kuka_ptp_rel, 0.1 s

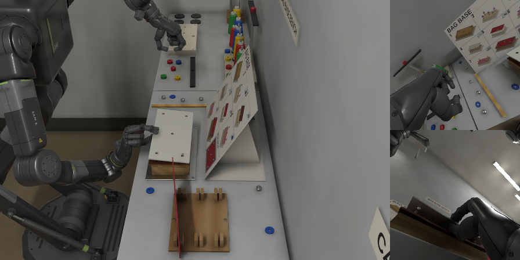R joints 14 32 -73 82 -118 -102 136, 377 -172 78, 97 -1 23, -23 -8 97, 0, tips 16 38 124, 23 53 126, 7 54 125, -10 43 56, -22 42 51. L joints 109 50 -111 133 55 -74 90, 409 160 194, 1 0 -100, -100 0 -1, 9, tips 18 -30 106, 18 -64 108, 7 -43 74, -10 -41 66, -21 -39 60. Torso joints 313. Base. Camera 553 -1246 862, -4 81 -58, 100 3 -2

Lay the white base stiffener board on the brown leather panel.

R: PTP_REL {A1 -0.45, A2 0.66, A3 0.02, A4 1.65, A5 1.16, A6 1.41, A7 -0.60}
L: GRIP(8.8)
